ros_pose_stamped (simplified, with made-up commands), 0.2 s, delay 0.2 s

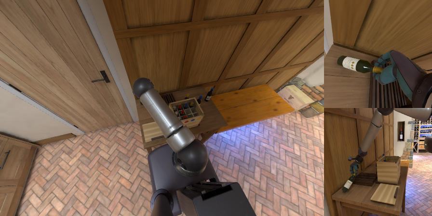R 702 47 126, 0 2 -100, 94 -34 0, 16, tips 15 31 124, 23 64 125, 7 61 125, -10 43 56, -22 42 51. Base. Camera 12 136 991, 53 -14 -84, -26 -97 0
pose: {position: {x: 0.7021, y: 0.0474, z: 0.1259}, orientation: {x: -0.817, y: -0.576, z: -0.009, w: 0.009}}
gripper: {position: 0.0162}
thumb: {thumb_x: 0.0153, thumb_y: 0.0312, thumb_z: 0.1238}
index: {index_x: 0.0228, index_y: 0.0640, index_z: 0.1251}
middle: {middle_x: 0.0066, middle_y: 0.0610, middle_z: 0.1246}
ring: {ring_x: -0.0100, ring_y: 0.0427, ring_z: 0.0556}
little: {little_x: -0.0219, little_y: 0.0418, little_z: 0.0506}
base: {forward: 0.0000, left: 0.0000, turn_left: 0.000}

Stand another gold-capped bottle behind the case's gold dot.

pose: {position: {x: 0.7247, y: 0.0977, z: 0.1561}, orientation: {x: -0.808, y: -0.582, z: 0.071, w: -0.053}}
gripper: {position: 0.0009}
thumb: {thumb_x: 0.0183, thumb_y: 0.0586, thumb_z: 0.1128}
index: {index_x: 0.0216, index_y: 0.0496, index_z: 0.1201}
middle: {middle_x: 0.0057, middle_y: 0.0476, middle_z: 0.1188}
ring: {ring_x: -0.0101, ring_y: 0.0427, ring_z: 0.0556}
little: {little_x: -0.0211, little_y: 0.0410, little_z: 0.0512}
base: {forward: 0.0000, left: 0.0002, turn_left: 0.000}
